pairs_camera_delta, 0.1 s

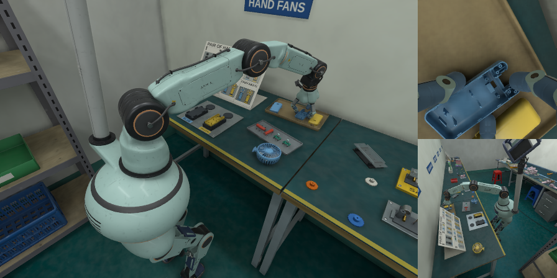R 478 -138 1043, 21 60 77, 95 5 -29, 51, tips 0 -33 147, 29 17 146, -29 17 146. Base. Camera 572, 0 -78 -63

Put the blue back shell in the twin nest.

position x=+0 y=+0 z=+0 rotation rx=+0.0 ry=+0.0 rz=-0.1 grip=-6 thumb thumb_x=+0 thumb_y=+3 thumb_z=-1 index index_x=-4 index_y=-2 index_z=-1 middle middle_x=+4 middle_y=-3 middle_z=-1 | base forward=+0 left=+0 turn_left=+0.0
